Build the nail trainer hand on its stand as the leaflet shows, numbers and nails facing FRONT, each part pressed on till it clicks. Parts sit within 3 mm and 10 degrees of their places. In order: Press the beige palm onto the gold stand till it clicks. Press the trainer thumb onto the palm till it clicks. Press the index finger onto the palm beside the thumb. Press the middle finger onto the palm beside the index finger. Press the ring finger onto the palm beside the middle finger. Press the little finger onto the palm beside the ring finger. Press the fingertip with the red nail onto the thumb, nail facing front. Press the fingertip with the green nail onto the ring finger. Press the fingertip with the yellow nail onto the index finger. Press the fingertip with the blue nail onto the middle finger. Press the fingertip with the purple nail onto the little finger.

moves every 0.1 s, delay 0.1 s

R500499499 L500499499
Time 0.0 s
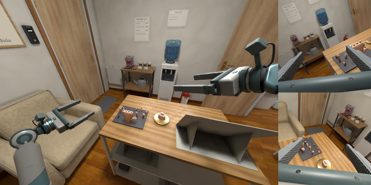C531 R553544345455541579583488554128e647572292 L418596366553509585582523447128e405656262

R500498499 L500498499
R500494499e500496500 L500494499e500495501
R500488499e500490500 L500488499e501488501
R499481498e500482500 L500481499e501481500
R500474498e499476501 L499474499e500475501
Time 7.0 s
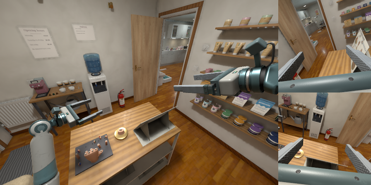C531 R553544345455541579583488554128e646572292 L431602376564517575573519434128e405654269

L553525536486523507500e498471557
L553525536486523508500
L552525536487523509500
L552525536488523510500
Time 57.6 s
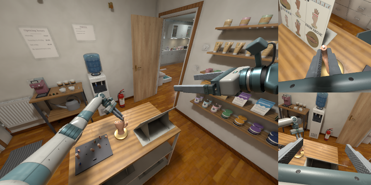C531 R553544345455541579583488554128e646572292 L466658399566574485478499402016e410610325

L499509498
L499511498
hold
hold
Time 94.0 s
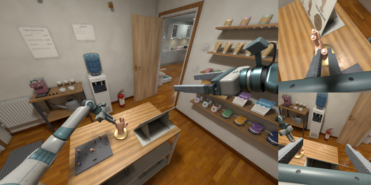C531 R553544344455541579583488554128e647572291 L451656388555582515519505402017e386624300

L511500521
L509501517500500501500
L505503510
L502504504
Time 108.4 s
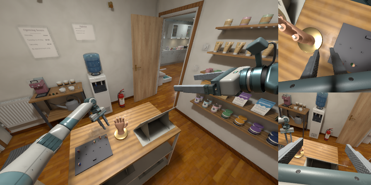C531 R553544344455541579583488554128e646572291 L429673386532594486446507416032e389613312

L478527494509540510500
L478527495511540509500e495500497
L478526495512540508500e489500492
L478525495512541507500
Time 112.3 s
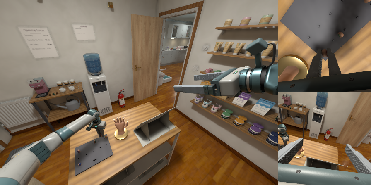C531 R553544344455541579583488554128e647572291 L419693380503600500401503516015e381616303

L556455491499533500500
L558457493499535500500
L559459494499535500500
L561460496499535500500
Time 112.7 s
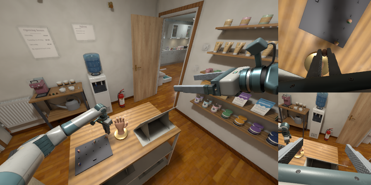C531 R553544344455541579583488554128e647572291 L436679378503600499413503549015e383611309

L561462499500535500500
L562464504500535500500
L562467509500535500500
L561472518500534500500
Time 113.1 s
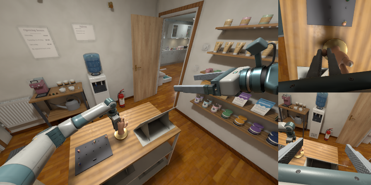C531 R553544344455541579583488554128e646572291 L455667378502600498438503578015e393607318

L558478527500534500500
L548488539500530500500
L535498547501526500500
L520505544501517500500
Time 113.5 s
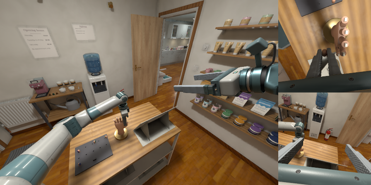C531 R553544344455541579583488554128e646572291 L473661387501600496469504595015e410601329

L508507535
L501506522
hold
hold
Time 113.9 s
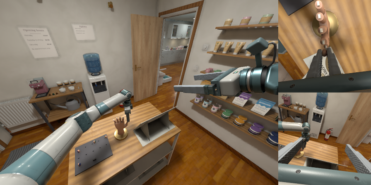C531 R553544344455541579583488554128e646572291 L477663398500600496481504598015e422597333

hold
hold
hold
hold
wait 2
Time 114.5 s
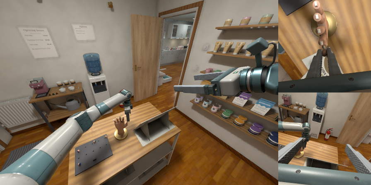C531 R553544344455541579583488554128e646572291 L476664399500600497480503598015e423597334

L498499498
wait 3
L496499498
L493500498499500499500
L492503498
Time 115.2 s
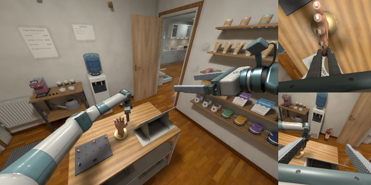C531 R553544344455541579583488554128e646572291 L476664399500600497480503598015e423597334

L493506498498500499500
L496508498
L498508498
L500508499
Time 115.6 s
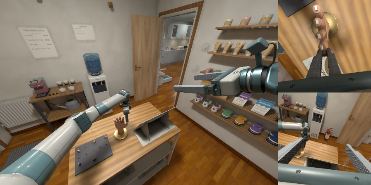C531 R553544344455541579583488554128e646572291 L474665399501600495480505598015e422598333

L499508499
L499509499
L499510499
L498513499
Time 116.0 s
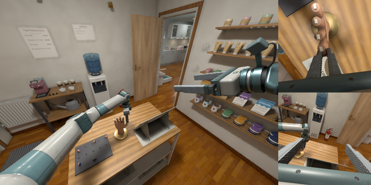C531 R553544344455541579583488554128e646572291 L474668399501600495480505598015e423599333

L498515499
L498515499
L498511499
L498506499
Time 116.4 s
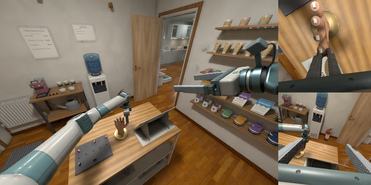C531 R553544345455541579583488554128e646572292 L474670400501600495480505598015e424600334

L498502499
L498501499
hold
hold
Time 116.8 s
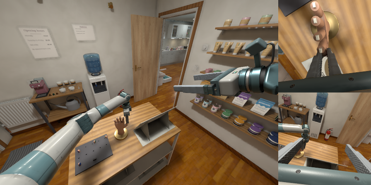C531 R553544345455541579583488554128e646572292 L474670399501600495480505598015e424600333

hold
L498499499
L498498499
hold
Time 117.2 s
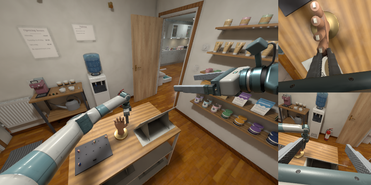C531 R553544344455541579583488554128e646572291 L474670399501600495480505598015e423600333

hold
hold
L498498499501499500513
hold
hold
